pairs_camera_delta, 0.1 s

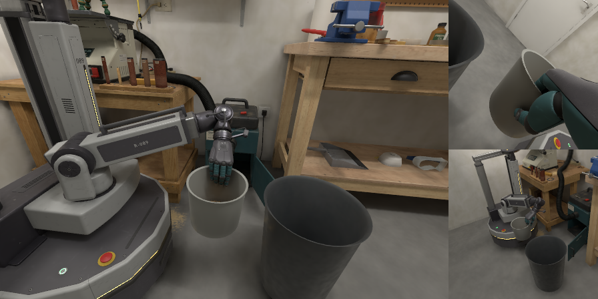R 1 107 681, -8 95 30, 4 30 -95, 0, tips 17 43 121, 21 58 122, 5 51 122, -13 52 118, -27 55 107. Camera 842, 4 -89 -45

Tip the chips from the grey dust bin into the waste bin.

position x=+6 y=-45 z=-46 rotation rx=-0.1 ry=-7.5 rz=-1.4 grip=+1 thumb thumb_x=+0 thumb_y=+29 thumb_z=-17 index index_x=-1 index_y=-18 index_z=-7 middle middle_x=+0 middle_y=-9 middle_z=-4 ring ring_x=+1 ring_y=-3 ring_z=-2 little little_x=-1 little_y=+0 little_z=+0
